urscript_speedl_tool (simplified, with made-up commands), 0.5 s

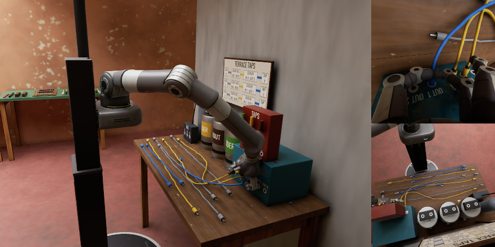R 300 629 1152, 3 92 39, -38 -35 85, 0, tips 0 -12 158, 30 94 176, 0 6 159, -30 95 177. Base. Camera 696, 0 28 96, 100 -2 0

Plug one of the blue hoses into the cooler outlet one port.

speedl(in_tool([-0.009, 0.002, -0.005, 0.00, 0.00, 0.00]), a=5)
rq_move(221)
set_thumb([0.000, -0.059, 0.027])
set_index([0.000, 0.059, -0.036])
set_middle([0.000, 0.083, 0.041])
set_ring([0.000, 0.057, -0.035])
set_base([-0.001, 0.000, -0.002])
